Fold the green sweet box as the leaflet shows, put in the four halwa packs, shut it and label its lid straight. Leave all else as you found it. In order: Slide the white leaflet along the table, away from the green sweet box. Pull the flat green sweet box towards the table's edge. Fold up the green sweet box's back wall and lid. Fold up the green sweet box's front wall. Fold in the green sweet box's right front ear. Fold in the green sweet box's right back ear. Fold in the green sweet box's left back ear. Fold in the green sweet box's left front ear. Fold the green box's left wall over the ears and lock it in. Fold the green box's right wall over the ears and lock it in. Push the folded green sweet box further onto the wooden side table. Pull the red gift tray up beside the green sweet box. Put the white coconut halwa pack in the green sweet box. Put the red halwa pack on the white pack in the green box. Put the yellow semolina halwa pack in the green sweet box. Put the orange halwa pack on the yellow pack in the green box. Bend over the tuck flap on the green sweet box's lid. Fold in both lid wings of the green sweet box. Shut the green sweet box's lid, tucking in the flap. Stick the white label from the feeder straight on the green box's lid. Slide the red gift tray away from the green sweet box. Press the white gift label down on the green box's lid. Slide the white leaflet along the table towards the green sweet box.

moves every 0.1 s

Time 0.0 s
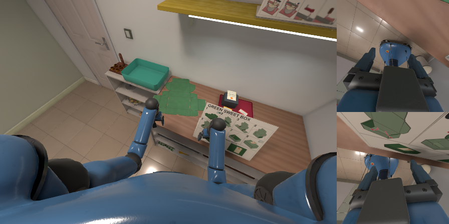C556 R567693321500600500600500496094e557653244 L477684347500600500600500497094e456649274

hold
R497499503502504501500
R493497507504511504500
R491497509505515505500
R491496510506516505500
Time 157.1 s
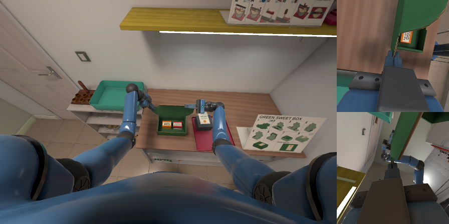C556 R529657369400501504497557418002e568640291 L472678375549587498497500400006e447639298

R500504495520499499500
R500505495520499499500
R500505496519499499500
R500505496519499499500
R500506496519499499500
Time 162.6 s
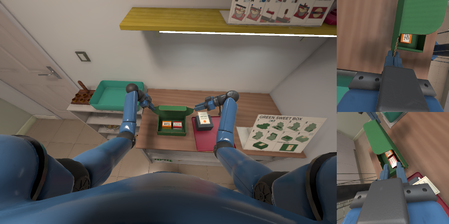C556 R548661367423564508534530589022e570641288 L472678375549587498497500400006e447639297

R501505506508489488500
R501507505507488488500
R502508505506488488500
R502507505506488488500
R502507505507489488500
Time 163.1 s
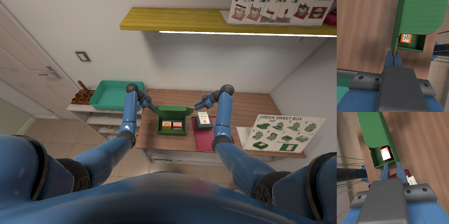C556 R549665371438579502517511598022e568638294 L472678375549587498497500400006e447639297

R502507506507489488500
R502507505506489489500
R501504503503493494500
R501501501501498498500
hold
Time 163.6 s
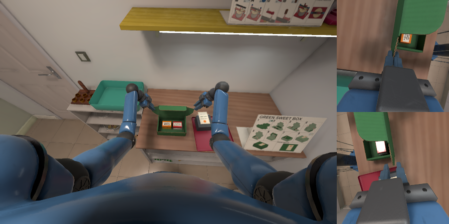C556 R549668373450587501503501600022e566636296 L472678375549587498497500400006e447639297

R500499499
R499501499
R494509500501500500500
R490517501503500500500
R488521501504500500500
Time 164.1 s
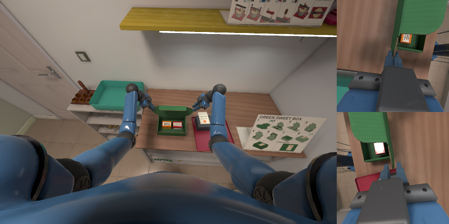C556 R546673373450587503503498600022e564638294 L472678375549587498497500400006e447639298

R489520500503500500500
R493511500
R497503500501500500500
hold
hold
R501499499
